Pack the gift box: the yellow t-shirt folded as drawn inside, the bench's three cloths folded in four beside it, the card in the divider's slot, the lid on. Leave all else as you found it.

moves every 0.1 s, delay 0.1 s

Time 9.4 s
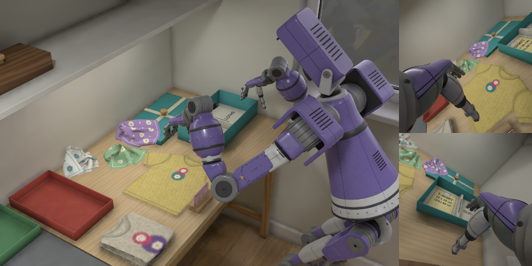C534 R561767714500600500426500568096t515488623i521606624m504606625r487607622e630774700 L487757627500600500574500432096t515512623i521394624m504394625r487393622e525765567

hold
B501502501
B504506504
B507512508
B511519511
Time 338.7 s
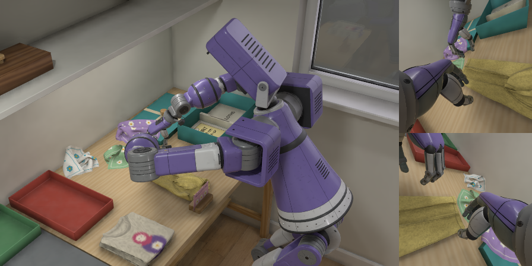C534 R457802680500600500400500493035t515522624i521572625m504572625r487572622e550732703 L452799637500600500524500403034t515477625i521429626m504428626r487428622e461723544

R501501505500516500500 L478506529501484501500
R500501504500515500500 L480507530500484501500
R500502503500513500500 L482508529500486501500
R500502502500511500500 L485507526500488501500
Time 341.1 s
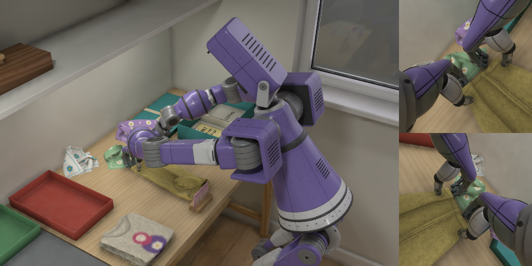C534 R450816681508600498401508514034t515522624i521571625m504572625r487572622e539740692 L434816663504600493558492419033t515478625i521430625m504429626r487428622e467738580

Ri501501501 Li500497500
Rt500505500i501497500m500496500r500494500 Lt500493500i500504500m500505500r500505500
hold
Ri500496500m500496500r500494500 Lm500505500r500506500
R501503500t500504500i500496500m500496500r500494500 Lt500494500i500505500m500506500r500506500
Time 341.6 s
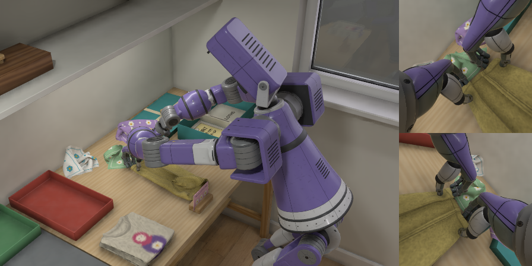C534 R450816681508600498401508514028t515525624i521569625m504568625r487566622e539740692 L434816663504600493558492419025t515473625i521432625m504433626r487433622e467738580

Rt500504500m500496500r500494500 Lt500494500i500505500m500505500r500506500
Rt500504500i500496500m500496500r500494500 Lt500493499i500505500m500506500r500506500
Rt500505500i500496500m500496500r500494500 Lt500493499i500506500m500506500r500506500
Rt500505500i500496500m500496500r500494500 Lt500493499i500506500m500506500r500506500
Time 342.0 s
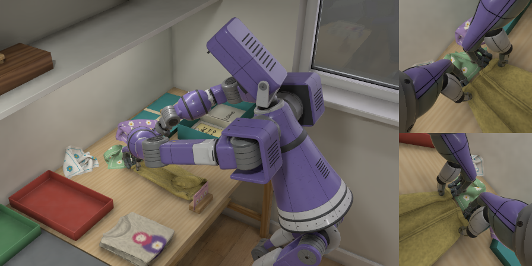C534 R450816681508600498401508514020t515529624i521565625m504563625r487559622e539740692 L434816663505600493558492419015t515468625i521437626m504440626r487440622e467738580

Rt500505500i500495500m500496500r500494499 Li500506500m500506500r500506500
Rt500506500i500496500m500496500r500494499 Lt500494500i500507500m500506500r500506500
Rt500506499i500495500m500496500r500494500 Li500507499m500506499r500506500
Rt500507499i500495500m500495500r500495500 Lt500497499i500508499m500507499r500506500
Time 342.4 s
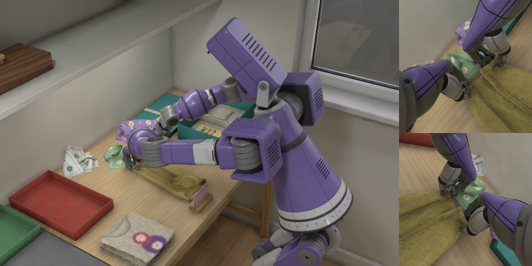C534 R450816681509600498401509514012t515532625i521560625m504559625r487552621e539740692 L434816663505600493558492419006t515465625i521443626m504446626r487447622e467738580

Rt500507499i500495500m500495500r500496500 Lt500498499i500508499m500507499
Ri500494500m500495500 Li500508498
Rt500501500i500494500m500495500 Lt501489497i499506498m501504498
Ri500493499m500495500 Lt503476492i498511495m501507496
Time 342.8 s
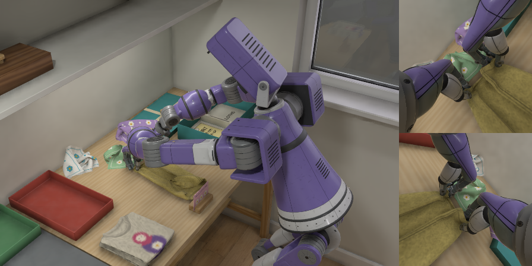C534 R450816681509600498401509514003t515536625i522555626m504553626r487547622e539740692 L434816663505600493558492419002t514467625i522450625m503451627r487452622e467738580

Ri499492498m500494499 Lt504464485i498516492m501510494
Rt501510498m500498499 Lt505461483i498519491m501511494
Rt502523492i498488495m501495497
Rt504534485i498481491m501491495 Lt505464483m503511494
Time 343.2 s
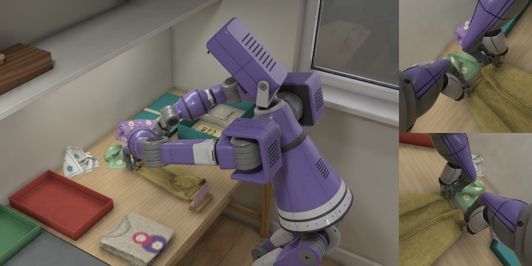C534 R450816681508600498401509514001t515535625i521551626m504551626r487547622e539740692 L434816663505600493558491419000t514463625i521448626m502451626r487452622e467738580

Rt505536483i498479490m501489494
Lt505464483
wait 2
Li497522490m503512494
hold
R500503501 Lt505464482
R497502503500500501500 L497503501501500500500t505463482m503512493
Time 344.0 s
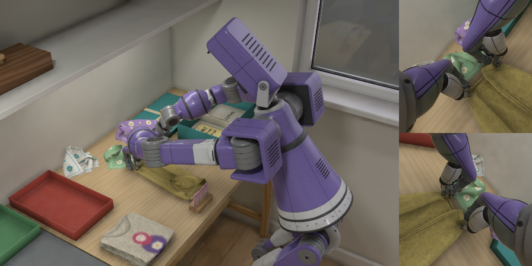C534 R450816681509600498401509514000t515538625i521552626m504551626r487547622e539740692 L434816663505600493558492419000t515463625i522449626m502451627r487452622e467738580

R494500505501500502500e498498499 L494501502502500501500
R492497506501500503500e498496500 L492497502502500502500
R491492506501500504500 L491493502503500503500
R493488504501500505500 L492489501504500503500e496492495
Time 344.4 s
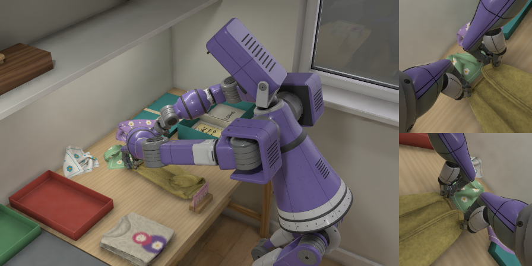C534 R447815683505600499401506514000t515539625i521552626m504550625r487547622e538739692 L432815664503600495558494419000t515462625i522449626m503451627r487452622e467738580

R495484502501500505500 L494485499504500503500
R498481498500500505500 L497480497504500503500
R500477496500500504500 L500477495504500503500
R502474495501500504500 L501474493504500503500
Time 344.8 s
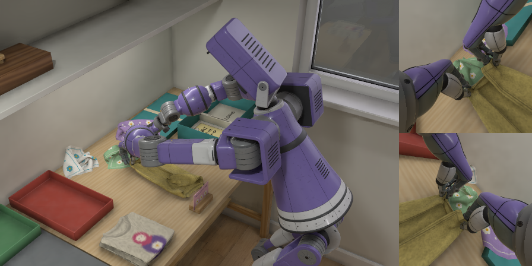C534 R445808683498600500401498514000t515539625i521552626m504550625r487547622e539737694 L430808664498600501558502419000t515462625i522449626m503451627r487452622e465735577

R504474493501500505500 L504474492504500502500
R508476491500500505500 L507475490504500502500
R512476489500500504500e514488512 L511476488503501502500e494486476
R515478488501500504500 L515479486503501502500e495487476
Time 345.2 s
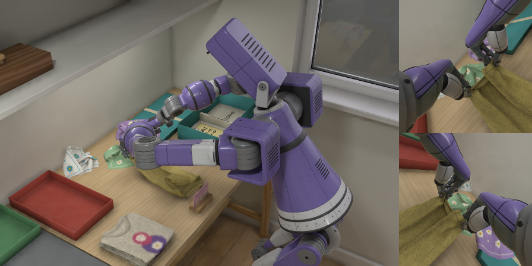C534 R447798680491600501401491514000t515539625i521552626m504550625r487547622e544733698 L432798660495600507558509419000t515462625i522449626m503451627r487452622e462730567

R515481487501500504500 L516482486503501502500
R514487489 L514487488
R510491493500500501500 L510491492501500501500
R506495496 L506496496
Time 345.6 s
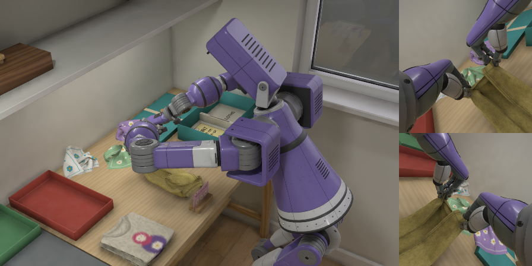C534 R453790675487599502402487514000t515539625i521552626m504550625r487547622e550730703 L438790655492599511557513419000t515462625i522449626m503451627r487452622e460726558

hold
L500500500
hold
hold
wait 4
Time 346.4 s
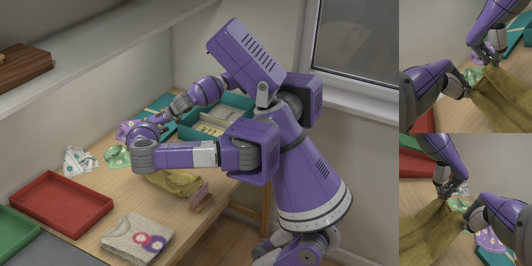C534 R454790674487599502402486514000t515539625i521552626m504550625r487547622e551729704 L439790655492599511557514419000t515462625i522449626m503451627r487452622e460725556

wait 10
R504497497 L504497496
R510494494500500501500 L509494492501501500500
R515491490 L515491488501501501500
R519491487500500501500 L518490486501501501500
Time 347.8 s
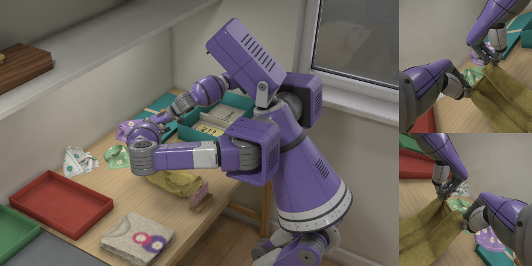C534 R456788673486599502402486514000t515539625i521552626m504550625r487547622e552729704 L441789653492599512556514419000t515462625i522449626m503451627r487452622e460725554

R521491486500500501500e512496506 L521491484
R523493485500500501500e512497506 L522493483501500501500
R522495485500500501500e511499505 L522496483501501501500
R523499484500500501500e510502504 L522499483501501500500
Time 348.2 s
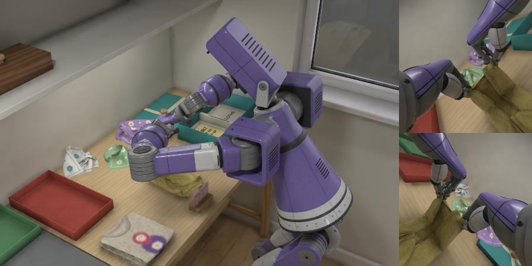C534 R464785667484599502402484514000t515539625i521552626m504550625r487547622e557728707 L449785647490599513555517418000t515462625i522449626m503451627r487452622e461724547

R523500484 L522500483
R523504484500500499500 L523504483499500499500
R522507483500500498500 L522507483498500499500e502502490
R522510482 L523510483498500499500e502503490
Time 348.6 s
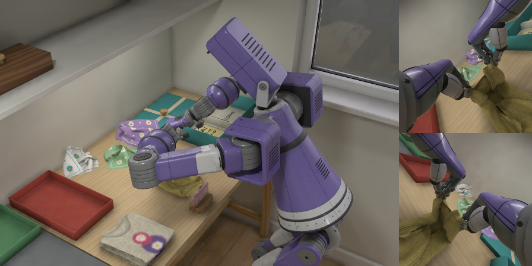C534 R474785661483599502403483514000t515539625i521552626m504550625r487547622e561730708 L458785640490598514555517418000t515462625i522449626m503451627r487452622e462726540

R522512483500499498500 L522511483e502504490
R522512484500499498500 L522513484498500499500e502507492
R520513485499500497500 L520513486498500499500
R519515486499500497500 L519515487498500498500
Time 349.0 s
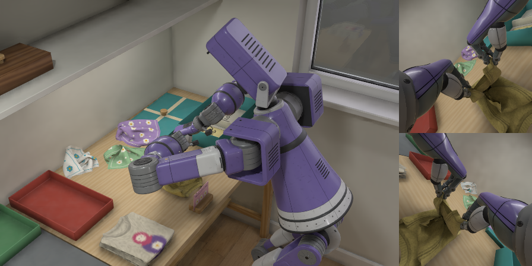C534 R484790653486599502402485514000t515539625i521552626m504550625r487547622e562733708 L469790632492599512555515418000t515462625i522449626m503451627r487452622e463728536

R518518487500500497500 L518518487497500498500
R517519488500500497500e498510496 L516519488497500498500
R515519490500500497500e498509497 L514519490497500498500
R512519492499500497500e499509497 L512519491497500498500
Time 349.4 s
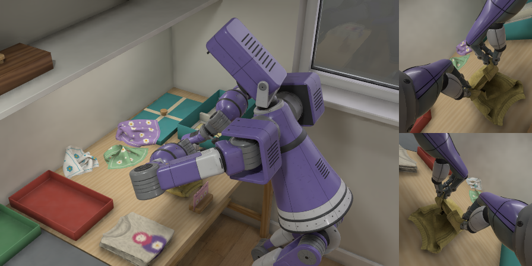C534 R491796648489599501402489514000t515539625i521552626m504550625r487547622e562738707 L476796627494599509555511417000t515462625i522449626m503451627r487452622e464732535

R510517494499500497500 L510517493
R507512496 L507512496
R503506498 L504507498499500500500
R501502499
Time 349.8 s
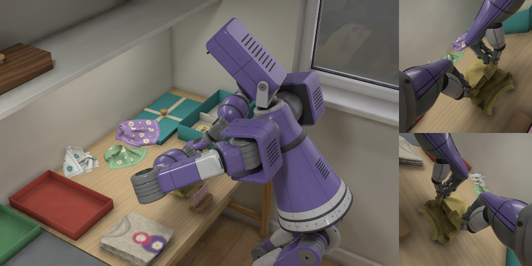C534 R495803645493600500401493514000t515539625i521552626m504550625r487547622e562742706 L480803625495600506556508417000t515462625i522449626m503451627r487452622e465736534

R500500500
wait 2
R500503500500500499500 L499502500499500499500
R499506500500500498500 L499506501
R499510500500500496500 L500510501498500498500
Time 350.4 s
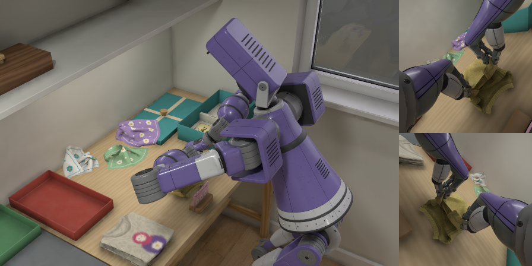C534 R495804645493600500401493514000t515539625i521552626m504550625r487547622e562742706 L480804624496600505556507417000t515462625i522449626m503451627r487452622e465737535

R498512500500500496500 L500513501497500498500
R498513499499500496500 L500514501496500498500e498501509
R498514499499500496500 L500514502496500498500
R498514499499500496500 L500513502496500497500
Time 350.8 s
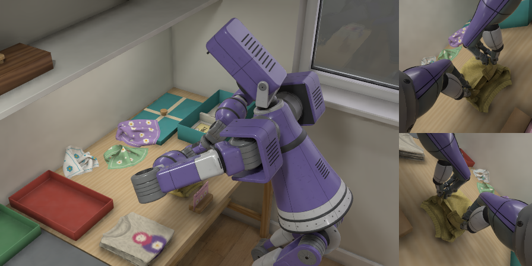C534 R495809645499600500401499514000t515539625i521552626m504550625r487547622e560744704 L480809625499600501556502417000t515462625i522449626m503451627r487452622e464738538

R499514500499500496500 L500514501496500497500
R499510500500500497500 L500510501
R499507500500500498500 L500507501498500499500
hold
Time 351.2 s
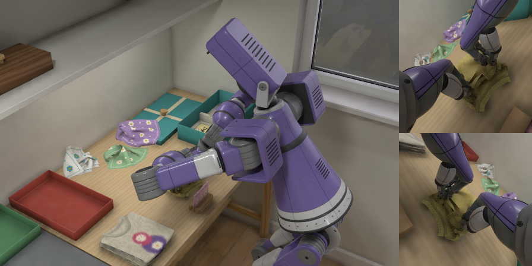C534 R494814645504600499401504514000t515539625i521552626m504550625r487547622e558746703 L480814625502600497556496417000t515462625i522449626m503451627r487452622e464739541

R500503500500500499500
hold
hold
hold
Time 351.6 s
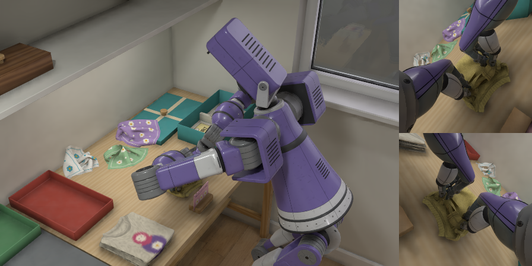C534 R494814644505600499401505514000t515539625i521552626m504550625r487547622e558746702 L480814626503600496556495417000t515462625i522449626m503451627r487452622e464739541

R501501500500500499500i498479490m501491495r500501500 L500503499499500499500t505464483m502512493
R502501500500500498500t503519491i499491496m500501498r499509502 L501503498498500499500t503478491i498509496m501501497r499492501
R503501500499500497500t501493499i500512500m500514500r498524503 L501502497498500499500t501506499i499487501m501484500r499477502
R504501500499500497500t500474500i500526499m500530500r499528501 L502502496497500499500t501525499i500473500m500472499r500472501
R503500500500500497500t500469501i500525500m500528501r500526499 L502502496497500498500t501530500i499473500m501469500r500474499
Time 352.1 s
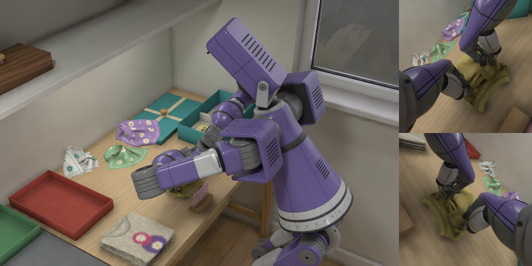C534 R495814644507600499401508514000t515540623i521555626m504554624r486557624e557745703 L481814625504600494555493417000t514461624i522447626m503446626r486443623e464739542

R503500500500500497500t500476500i499524498m500523500r502514498 L501501497t500524500i499477499m501480499r502487498
R502500500499500497500t500491499i499517497m500517499r502507498e497495500 L501501498498500498500t500509500i499477498m501488499r501493498
R502500500499500497500t500498500i500513497m501513499 L501501498497500498500t500501500i499480497m501494499r501497499
R502500500500500497500i500508499 L501501498497500498500i500484498m500496499
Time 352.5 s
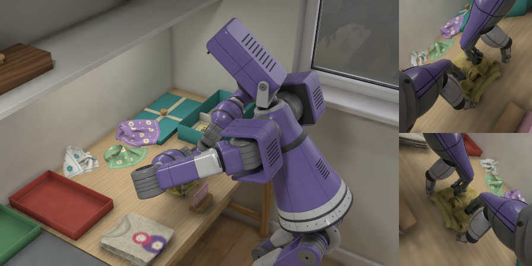C534 R496814644511599498402511514057t515511624i520584624m504583624r487581622e557744703 L482814624506599491555489417056t515490624i520422625m504417625r488419622e463738542

R503500499500500497500i500503500 L501501498497500499500m500499500
R503500499499500497500t500501500i500499501m500501501 L501501498497500499500i501494500m500502500
R502500500499500497500i500497501m500499502 L501501498497500498500i501496501m500503500
R503501500499500497500i500495502m500497502 L501501498497500498500i501498502m500504500
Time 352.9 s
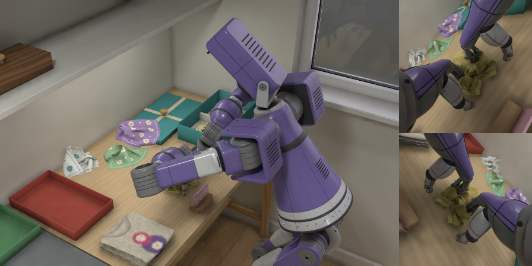C534 R497813644515599498402515514065t515511624i521591623m504590624r488582621e556743703 L482813623508599488555486418063t515489624i520411623m504412625r488417621e463737542

R504501499500500497500i500494501m500496501 L502501498497500498500i501500502m500505500
R504501499500500496500i500493501m500496501 L502501497497500498500i501502502
R504501499i500493501m500496501 L502501497497500498500i501503501m500504500
R503500500499499497500i500494501m500497501 L502502497497500498500i500505501
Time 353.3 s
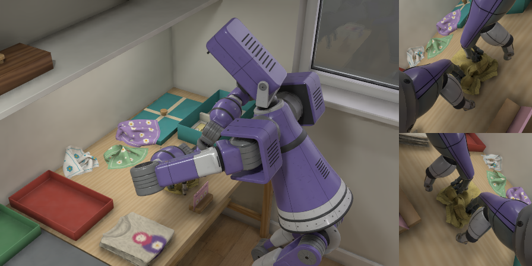C534 R499813644518598497403519514060t515511624i521586625m504586625r488582621e556742703 L483813622510598485555482418061t515489624i521410625m504416625r488417621e463736543

R504500500499499496500i500495501m500498501 L503502496496500498500i500506501m499502501
R504500500499500496500 L502502496496500498500i500506501
R503501499 L502502496497500498500i500506500
R502501499500500498500 Li500505500m500499500
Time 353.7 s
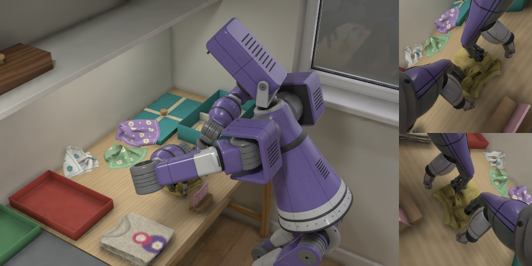C534 R500812644522597496404523514055t515511624i521582626m504582626r488582621e555741703 L483812621512598482554479419057t515489624i521414626m504419625r488417621e462735543

Ri500498499m500501500 L501502498498500499500i500504500
R501501500
L501502499
Ri500499500
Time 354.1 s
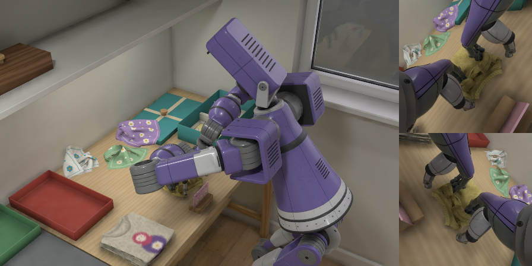C534 R500812644523597497404524514055t515511624i521581625m504581626r488582621e555741703 L484812621513597480554477419055t515489624i521419626m504418625r488417621e462735544

hold
Ri501500500
Rm499502500
Ri500501500 Li499501499
hold
Li499500500
hold
R501501500500501501500m500501500 L501502499500499500500i500499500m501499500
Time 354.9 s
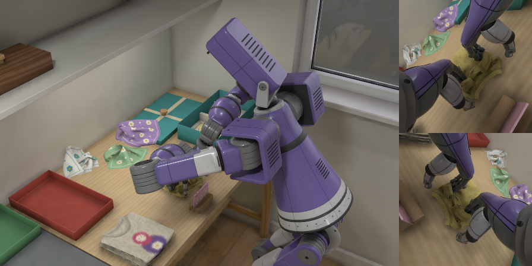C534 R500812644524597497404524514056t515511624i521582625m503582625r488582621e555741703 L484812620513597480554477419055t515489624i521419625m504418625r488417621e462735544

R501502499500502502500i499500500 L501502499502498501500
R501502499501503505500 L502503499504497503500i500499500e501503497
R502503498501504507500m501501500 L503503499506496504500
R503504498502504508500 L503503499506495505500
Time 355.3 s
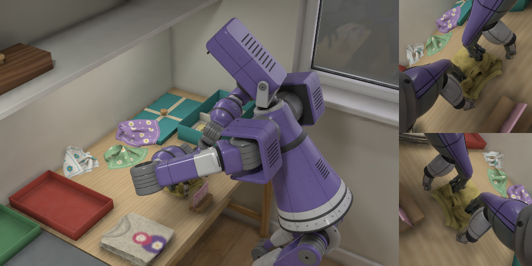C534 R500813643520598497403520516055t515511624i521582625m503582625r488583621e556743703 L484813620511598484556480420056t515489624i521419625m504418625r488417621e463736543

R502504498502504508500i500501500 L503504499506495505500i500498501
R502504499502505509500 L502504499507495505500
R502504499501505509500 L502504499507495505500
R502504499502504509500e505509498 L502505499507496506500i501497500
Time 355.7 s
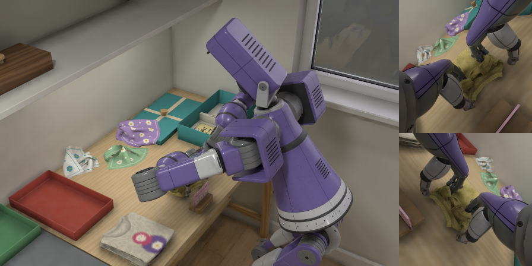C534 R501814643506600499403506523056t515511624i521582625m504582625r488583621e558747702 L485814621504600495564494423055t515489624i521419626m504417625r488417621e464740540

R502504499502502509500 L501505499507497506500
R502504499502501509500m500501501 L501505498507498506500
R502505500502500509500 L501505498507499506500
R501504500502500508500 L501505499506500505500i500497500
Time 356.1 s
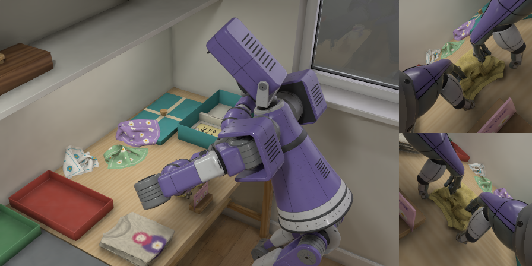C534 R501815642493600501404493526056t515511624i521582625m504583625r488583621e561751702 L485815621495600506566508426056t515489624i521419625m505417625r488417621e466745538

R501503500502500505500i501501500 L500504500504500504500i500497500m499501500
R500503500501500503500 L500503500502500502500i500496500
hold
R500503501
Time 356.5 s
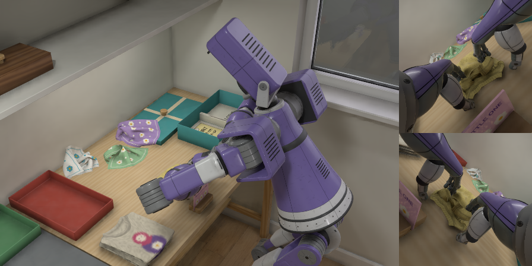C534 R501815642486599504404485525056t515511624i521583625m504583625r488583621e563753701 L485815621490599511566514426057t515489624i521417625m504417625r488417621e468747536

hold
Rt500500501 Li500499500
Rt500501500i499499500m500499500r500499500 Lt500499500m500502499r500501500
R499503501t500505500i499495500m500495500r500495500 L498503500501500501500t500495500i500505500m500505500r500505500
R498503501500500501500 L497503501i500505500
R496503502501500502500i500495500m500495500r500495500 L497504502501500502500i500505500m500505500r500505500
R496503502501500502500t500505500i500495500m500495500r500495500 L497504503502500502500t500495500i500505500m500505500r500505500
